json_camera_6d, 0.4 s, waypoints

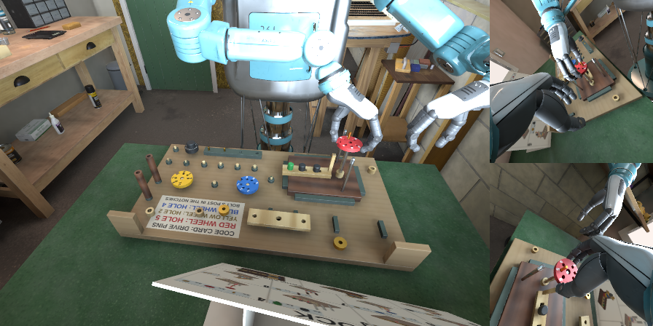R 251 -52 584, 2 79 61, 82 33 -46, 53, tips 15 13 124, 24 80 125, 6 80 125. L 388 -44 520, 3 75 67, 100 -6 3, 42, tips 15 -18 125, 24 -75 126, 6 -75 125. Base. Camera 1306, -3 -75 -66
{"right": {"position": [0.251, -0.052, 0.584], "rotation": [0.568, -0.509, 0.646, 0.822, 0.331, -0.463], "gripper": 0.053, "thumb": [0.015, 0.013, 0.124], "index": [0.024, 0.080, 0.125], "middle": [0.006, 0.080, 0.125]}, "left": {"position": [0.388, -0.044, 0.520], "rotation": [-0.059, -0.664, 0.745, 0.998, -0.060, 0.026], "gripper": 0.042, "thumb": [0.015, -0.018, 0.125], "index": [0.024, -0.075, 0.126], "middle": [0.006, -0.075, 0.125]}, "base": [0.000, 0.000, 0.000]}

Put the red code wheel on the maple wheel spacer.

{"right": {"position": [0.250, -0.046, 0.588], "rotation": [0.569, -0.494, 0.658, 0.822, 0.330, -0.463], "gripper": 0.038, "thumb": [0.016, 0.023, 0.123], "index": [0.023, 0.074, 0.125], "middle": [0.006, 0.077, 0.125]}, "left": {"position": [0.388, -0.044, 0.520], "rotation": [-0.059, -0.664, 0.745, 0.998, -0.060, 0.026], "gripper": 0.042, "thumb": [0.015, -0.018, 0.125], "index": [0.024, -0.075, 0.126], "middle": [0.006, -0.075, 0.126]}, "base": [0.000, 0.000, 0.000]}
